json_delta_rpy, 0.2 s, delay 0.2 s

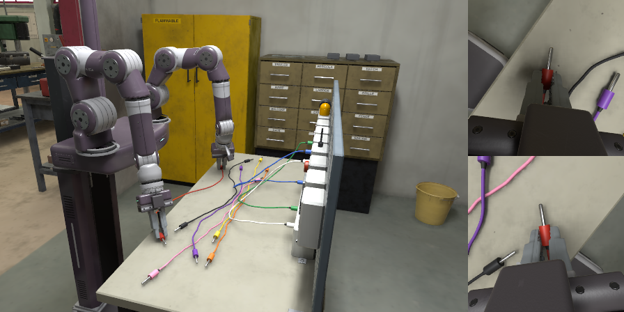R 309 -273 20, 29 -28 -91, -71 -71 -1, 13. L 322 292 21, -17 36 -92, 89 45 1, 13. Base. Camera 737 -1055 591, -24 91 -35, 96 27 2

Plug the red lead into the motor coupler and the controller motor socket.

{"right": {"position": {"x": 16.2, "y": 7.7, "z": 21.0}, "rotation": {"roll": 0.2, "pitch": 0.3, "yaw": 2.6}, "grip": 0.00}, "left": {"position": {"x": 21.6, "y": 0.9, "z": 20.4}, "rotation": {"roll": 0.0, "pitch": 0.1, "yaw": -7.7}, "grip": 0.00}}
